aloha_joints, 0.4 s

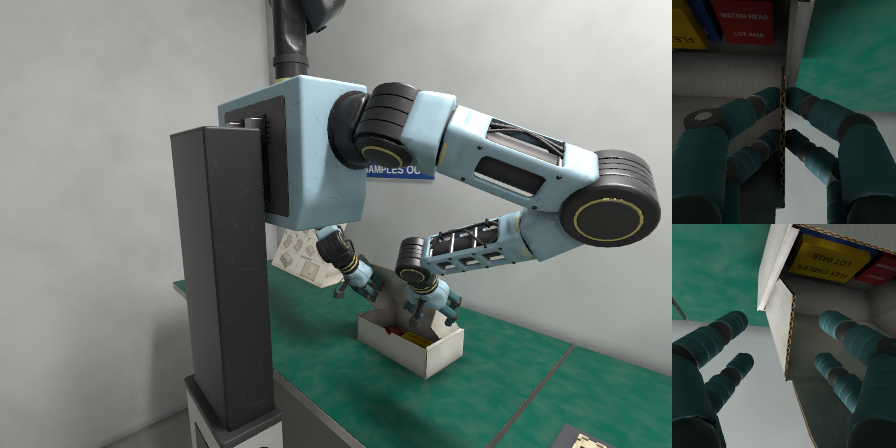R joints 60 58 -123 137 -14 -65 7, 336 -136 987, 64 22 -74, -31 95 1, 50, tips 19 -33 131, 19 33 131, -19 33 131, -19 -33 131. L joints 72 25 -133 122 7 -84 40, 363 93 954, 67 0 -74, -2 100 -2, 0, tips 19 6 130, 19 -8 130, -19 -7 131, -19 6 130. Torso joints 893. Base. Camera -303 -573 1337, 61 77 -19, 78 -62 -2
[1.259, 0.431, -2.323, 2.127, 0.119, -1.469, 0.694, 0.00, 0.019, 0.006, 0.130, 0.019, -0.008, 0.130, -0.019, -0.007, 0.131, -0.019, 0.006, 0.130, 1.055, 1.015, -2.150, 2.385, -0.247, -1.139, 0.129, 0.45, 0.019, -0.033, 0.131, 0.019, 0.033, 0.131, -0.019, 0.033, 0.131, -0.019, -0.033, 0.131, 0.893, 0.000, 0.000, 0.000]

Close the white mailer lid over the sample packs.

[1.259, 0.431, -2.322, 2.126, 0.120, -1.469, 0.695, 0.00, 0.019, -0.006, 0.125, 0.019, 0.009, 0.121, -0.019, 0.010, 0.121, -0.019, -0.010, 0.121, 1.029, 1.354, -2.094, 2.239, -0.757, -0.317, -0.020, 0.67, 0.019, -0.043, 0.131, 0.019, 0.043, 0.131, -0.019, 0.043, 0.131, -0.019, -0.043, 0.131, 0.893, 0.000, 0.000, 0.000]
